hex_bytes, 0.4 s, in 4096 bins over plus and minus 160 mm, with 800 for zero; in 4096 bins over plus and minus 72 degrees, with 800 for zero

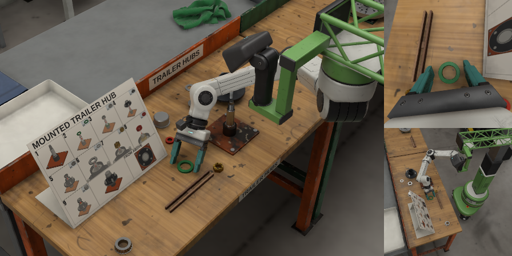R -16 1260 1205, -25 82 -51, -90 0 44, 72. Base. Camera 1280, 0 68 74, 100 0 0

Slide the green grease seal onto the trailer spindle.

800805802800800800882800800800
